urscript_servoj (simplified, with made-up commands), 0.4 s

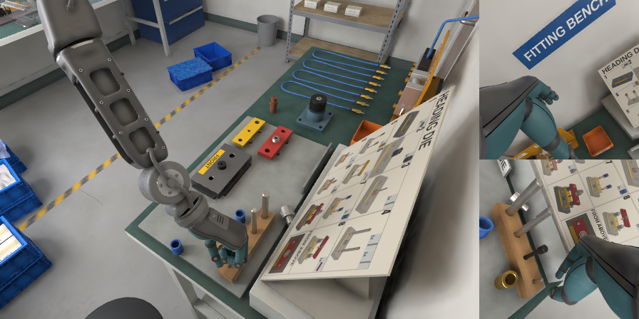R joints 11 76 -60 69 1 12 47, 408 -632 95, 17 -30 -94, 87 50 0, 8, tips 15 30 125, 15 63 125, 6 43 74, -10 40 66. L joints 92 16 -85 112 57 -97 92, 456 -57 497, 0 0 -100, -100 0 0, 96, tips 15 12 123, 21 -106 124, 4 -106 125, -13 -107 122. Torso joints 628. Camera 571 -803 658, -39 55 -74, 83 56 -3
right: servoj([0.1991, 1.3233, -1.0482, 1.2095, 0.0123, 0.2058, 0.8188])
right: rq_move(235)
right: set_thumb([0.015, 0.030, 0.125])
right: set_index([0.015, 0.063, 0.125])
right: set_middle([0.006, 0.043, 0.074])
right: set_ring([-0.010, 0.040, 0.066])
left: servoj([1.6009, 0.2829, -1.4859, 1.9602, 0.9862, -1.6977, 1.6143])
left: rq_move(0)
left: set_thumb([0.015, 0.012, 0.123])
left: set_index([0.021, -0.106, 0.124])
left: set_middle([0.004, -0.106, 0.125])
left: set_ring([-0.013, -0.107, 0.122])
set_torso([0.628])

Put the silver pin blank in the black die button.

right: servoj([0.1598, 1.2589, -1.0117, 1.1786, 0.0273, 0.1780, 0.7675])
right: rq_move(236)
